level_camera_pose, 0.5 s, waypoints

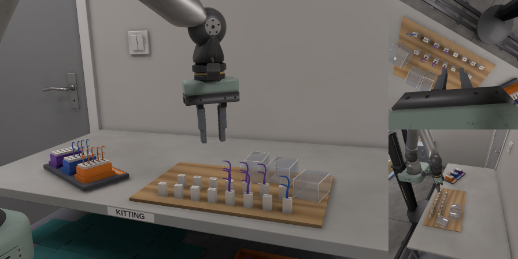R 30 208 808, 2 100 0, -99 2 -14, 29. Base. Camera 359, -1 23 97, 100 5 0
R507552452502600500401502486029 B500500500

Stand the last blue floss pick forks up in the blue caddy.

R541557434503600498408503540029
